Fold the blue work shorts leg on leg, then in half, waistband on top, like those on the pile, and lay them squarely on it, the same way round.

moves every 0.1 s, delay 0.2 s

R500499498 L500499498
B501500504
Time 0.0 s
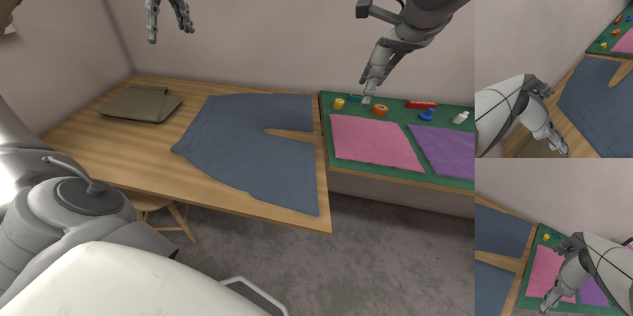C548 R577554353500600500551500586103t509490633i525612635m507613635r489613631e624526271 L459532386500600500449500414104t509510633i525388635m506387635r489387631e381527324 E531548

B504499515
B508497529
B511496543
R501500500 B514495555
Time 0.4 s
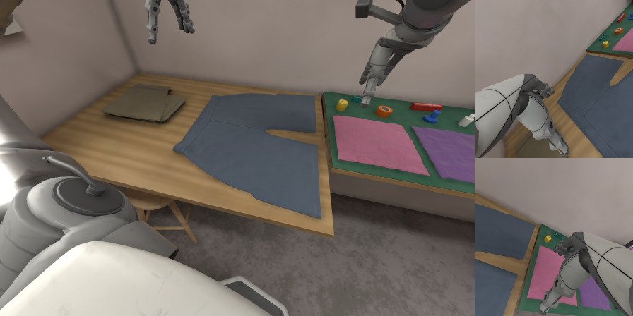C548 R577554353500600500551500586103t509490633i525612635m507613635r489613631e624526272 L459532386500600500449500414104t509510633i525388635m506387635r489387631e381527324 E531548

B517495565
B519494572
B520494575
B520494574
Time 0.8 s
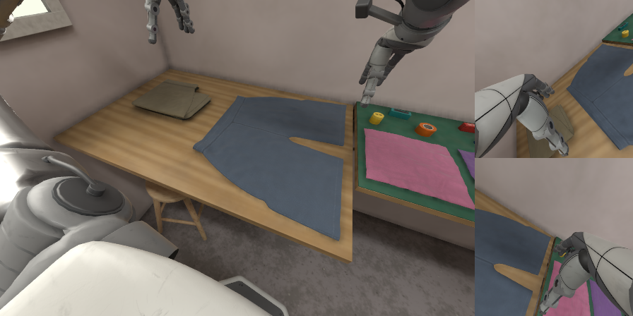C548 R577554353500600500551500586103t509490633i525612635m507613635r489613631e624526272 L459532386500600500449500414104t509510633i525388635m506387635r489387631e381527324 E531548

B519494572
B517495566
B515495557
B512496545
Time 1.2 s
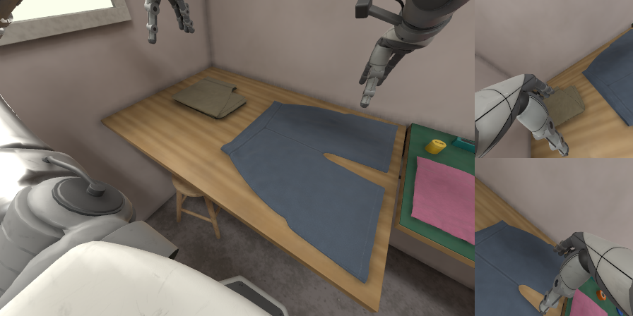C548 R577554353500600499551500586103t509490633i525612635m507613635r489613631e624526271 L459532386500600500449500414104t509510633i525388635m506387635r489387631e381527323 E531548

B508497532
B504499516
hold
hold
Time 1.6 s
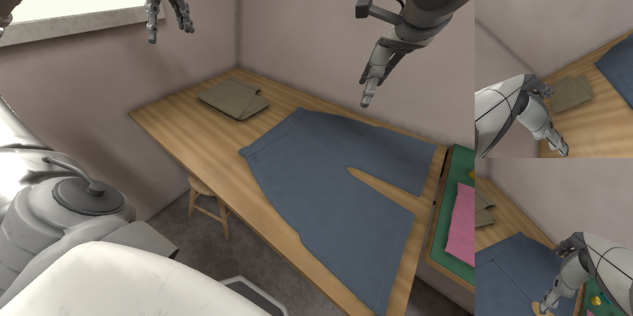C548 R577554353500600499551500586103t509490633i525612635m507613635r489613631e624526271 L459532386500600500449500414104t509510633i525388635m506387635r489387631e381527323 E531548

hold
hold
hold
E489500
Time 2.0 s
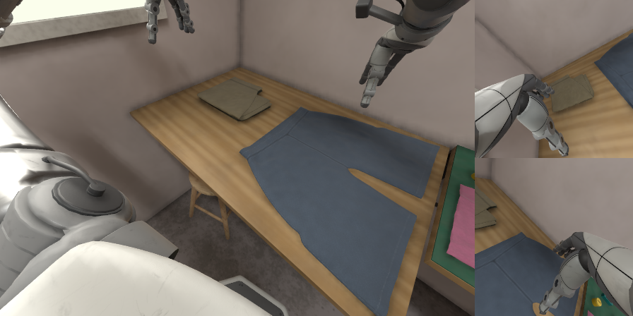C548 R577554353500600500551500586103t509490633i525612635m507613635r489613631e624526271 L459532386500600500449500414104t509510633i525388635m506387635r489387631e381527324 E531548

E464500
E432500
E409500
E405500
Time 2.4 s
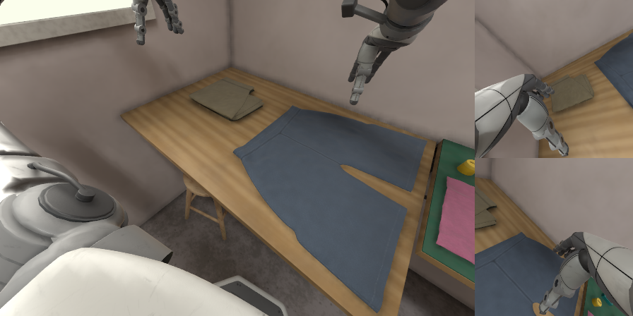C548 R562554361500600500541500591103t509490633i525612635m507613635r489613631e619526286 L441532380500600500459500409104t509510633i525388635m506387635r489387631e371527309 E524548

E423500
hold
hold
hold
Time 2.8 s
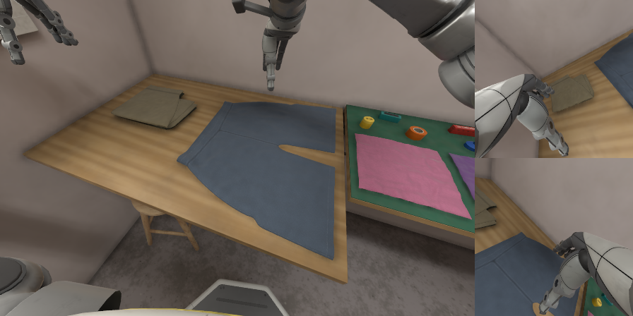C548 R517554374500600500509500600103t509490633i525612635m507613635r489613631e595526320 L396532353500600500491500400104t509510633i525388635m506387635r489387631e353527264 E505548

hold
hold
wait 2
R504501501t500503501i500497501m500497500r500497500 L505502502t500497501i500503501m500503500r500503500
R508503503500501500500t501506501i500494501m500493500r500493500 L509505506500501500500t501494501i500507501m500507500r500507500
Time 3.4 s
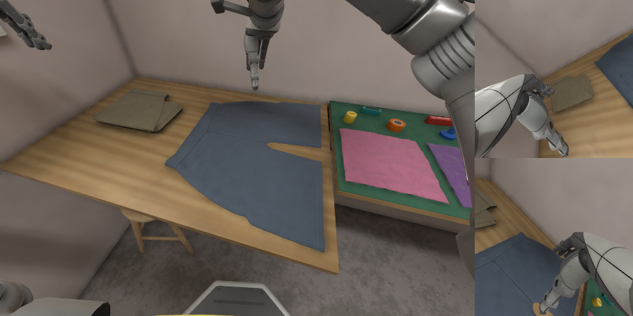C548 R511554374500600500505500600103t509490633i525612635m507613635r489613631e590526324 L391532348500600500495500400104t509510633i525388635m506387635r489387631e351527257 E503548

R511504505t501509500i500491500m500491500r500491500 L513507509t501491500i500509500m500509500r500509500
R512505506500501500500t502510500i500490499m500490500r500490500 L515508510500501500500t502490500i500509499m500510500r500510500
R513505506t502509500i500491499m500490500r500490500 L516509512t502491499i500509499m500510500r500510500
R515506507500501500500t502509500i500491500m500489500r500490500 L517510514501501500500t502491500i500510500m500511500r500510500
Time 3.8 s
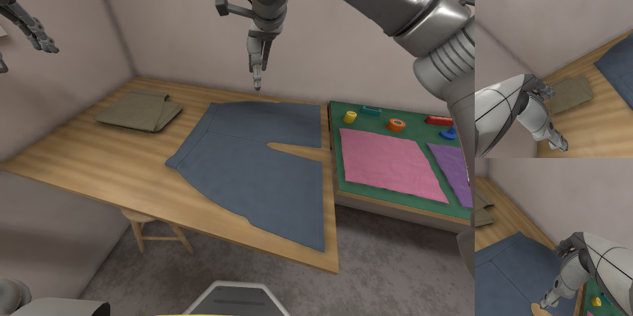C548 R514555376500600500506500600089t510499634i525603636m506604635r489604631e593527324 L394535351500600500494500400089t510501634i525397636m506396635r489395631e352531264 E503548

R517507508500502500500t502510500m500490500r500490500 L520511516501502500500t501495500i500506500m500510500r500510500
R518508509t501504500i500494500m500495500r500495500 L522513517500502500500t501495500i500506500m500505500r500505500
R519509510501502500500t501503500i500495500m500497500r500497500 L524514519500502500500t501496500i500504500m500503500r500503500
R521510511t500503500i500498500 L524515520500502500500t500499500i500501500m500501500
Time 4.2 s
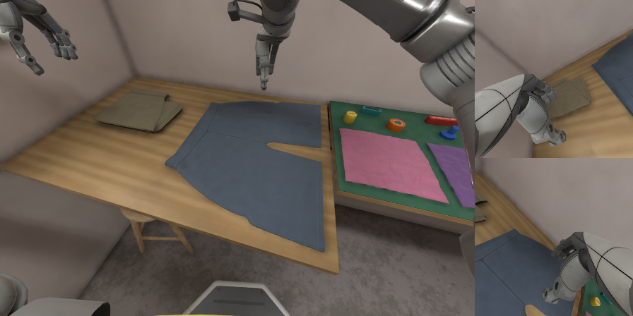C548 R520558380500600499508501600065t512510634i525593635m506591635r489591631e597530323 L402540358500600500492500400067t512492634i525407635m506409635r489409631e354537275 E503548

R522510511500502500500t501513499i500494500m500495499 L526516521500502500500t500492500i500504500m500504500
R522510512500502500500t500501500i500499500m500499500r500499500 L527517522501502500500t500498500i500501500m500501500r500501500
R523510513500503501500 L528517523501502500500t500495500i500503500m500501500
R524511513 L529518524500502500500t500502500i500499500m500499500
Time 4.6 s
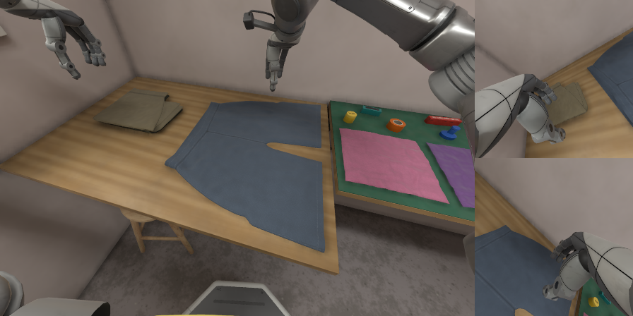C548 R527562384501600500510500600056t513516634i525588635m506588635r489590631e601532321 L410546366500600499490499401061t512488634i525411635m506411635r489410631e357542284 E503548

R525511513501502500500i500501500 L530519525500502500500
R526512514501503500500 L531519525501503500500
R525511514 L531519525501503500500
R525512514500502500500 L531520526501502500500
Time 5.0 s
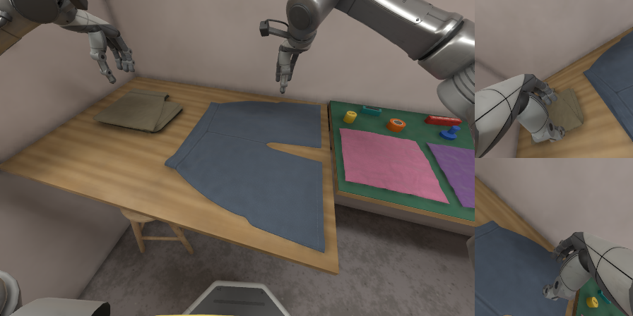C548 R537567390500600500513500599058t512513634i525588635m506588635r489589631e606535319 L422554377500600499487499401058t513486634i525412635m506412635r489411631e365548297 E503548

R526512514500503500500 L531520526501502500500
R526512514500503500500 L531519526501503500500
R525512513501502500500 L530519526
R525512513501502500500 L530519526501502500500
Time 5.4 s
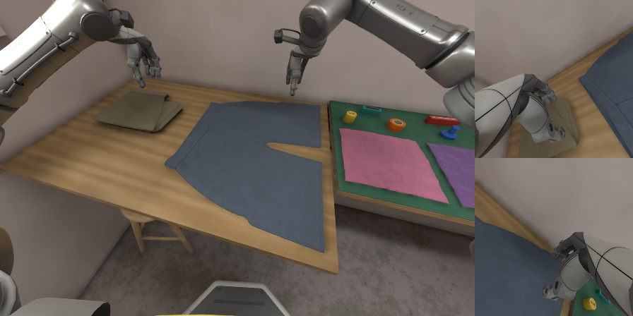C548 R547573397500600499517501599059t512513634i525588635m506588635r489589631e610538317 L435563388500600499483499401060t512487634i525411635m506411635r489411631e375554309 E503548

R525511514501503500500e504511498 L530519525501502500500
R524512513e503512499 L529519524501502500500
R522511513500502500500e501510500 L528518524501502500500
R522510512500502500500 L526517523501502500500
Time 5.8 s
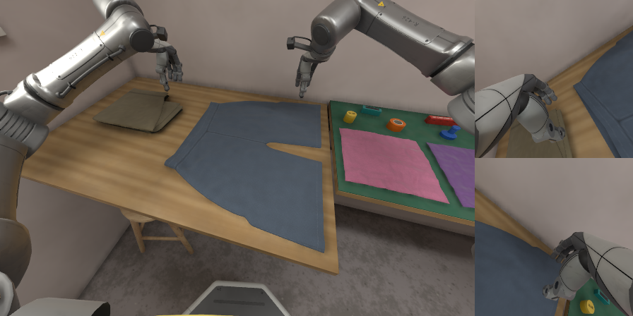C548 R559578404500600500521500598059t512513634i525588635m506588635r489589631e613542315 L449571401500600499480499402060t512487634i525411635m506411635r489411631e389559320 E503548

R521509511501502500500 L525516522501502499500
R520509511501502500500 L523515521501502499500
R518508510501502500500 L522514519501502500500
R517508509500502500500 L520513518501502500500
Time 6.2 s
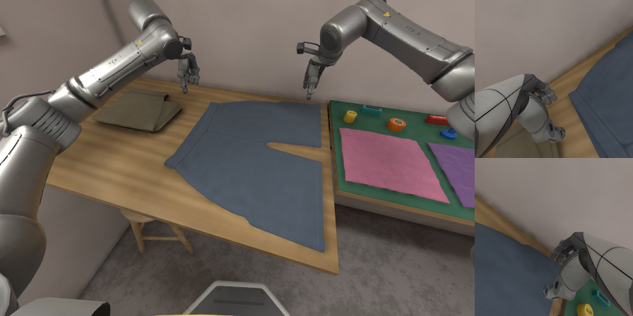C548 R567583408500600500523500597059t512513634i525588635m506588635r489589631e614544314 L459578410500600499477499403060t512487634i525411635m506411635r489411631e397562325 E503548

R516507509500502500500 L519512517
R514507508 L517511515501501499500
R512506507501501499500 L515510513501501500500
R511504506 L513509512501501500500
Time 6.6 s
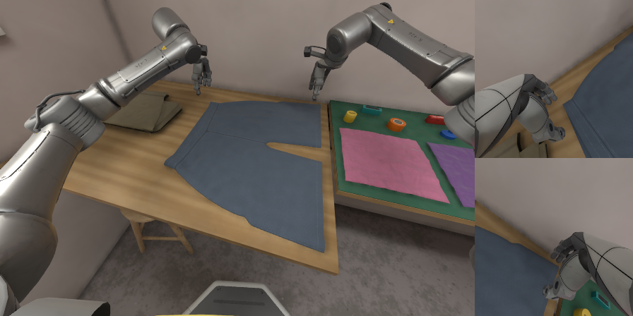C548 R575587414499600499526501597059t512513634i525588635m506588635r489589631e614546314 L469585419500600499474499403060t512487634i525411635m506411635r489411631e409564330 E503548

R509503504500501500500 L511507510
R507503503500501500500 L509505507501501500500
R504502502 L505503504
hold
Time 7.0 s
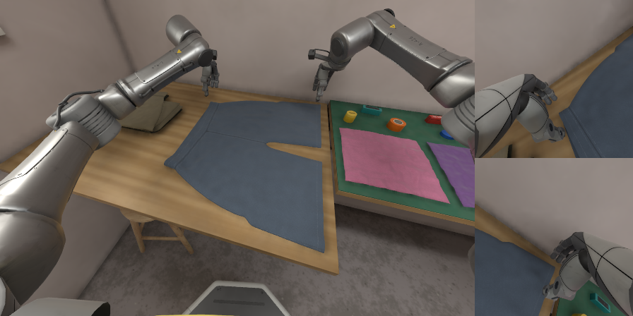C548 R580589416500600500527501596059t512513634i525588635m506588635r489589631e614547315 L475589424500600500473499404060t512487634i525411635m506411635r489411631e416564332 E503548

hold
hold
hold
hold
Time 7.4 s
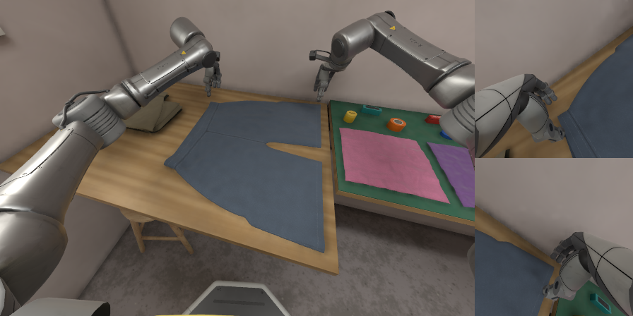C548 R580590417500600500527500596059t512513634i525588635m506588635r489589631e614547315 L476590425499600500472500404060t512487634i525411635m506411635r489411631e417564332 E503548

R499497498 L499498498
R498497498
L499498498
L499499498
hold
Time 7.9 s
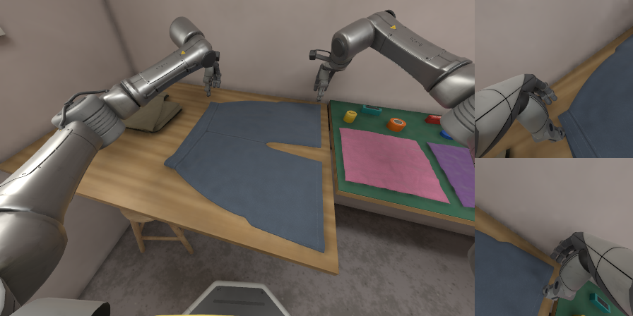C548 R580589417500600500527500596059t512513634i525588635m506588635r489589631e614547315 L475589425499600500472500404060t512487634i525411635m506411635r489411631e416564332 E503548

R500499499
R500500500 L500501498
R501502501 L500503498
R502505502 L499505497
R503506502 L499506497
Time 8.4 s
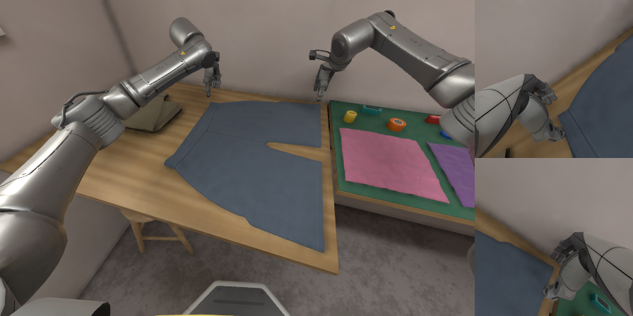C548 R580590417500600500527500596059t512513634i525588635m506588635r489589631e614548315 L475590424499600500472500404060t512487634i525411635m506411635r489411631e416565332 E503548

R503507503 L499507497
R502508503 L500508496
R502509503 L500510496
R503510503 L499511497
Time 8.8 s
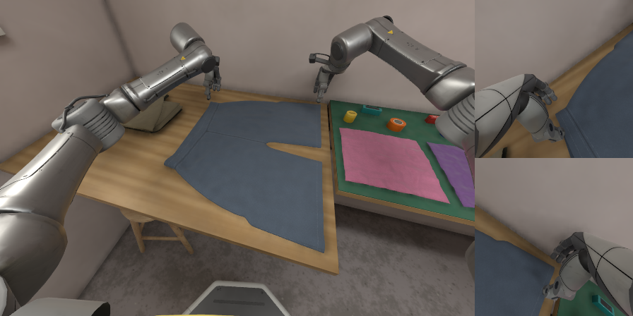C548 R582594419500600500527500596059t512513634i525588635m506588635r489589631e613549315 L475594424500600500472500404060t512487634i525411635m506411635r489411631e415567331 E503548

R502510503 L499511498e500503499
R501510502 L500511498
R500511500 L500510498
R500511499 L500511498
